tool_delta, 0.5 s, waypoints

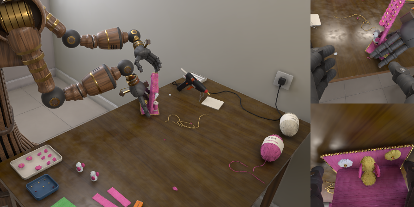R 34 795 1245, 50 87 3, -5 -1 100, 126, tips 0 -76 145, 23 101 131, 0 77 146, -23 101 131. L 32 687 1447, 43 47 -77, -84 -9 -53, 90, tips 0 54 145, 23 -53 147, 0 -53 147, -23 -53 147. Camera 814, 5 53 85, 100 -9 0

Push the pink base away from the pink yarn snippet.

R499480501496500493491t500500500i500502498m500493502r500502498 L500500500500500500501t500500500i500500500m500500500r500500500
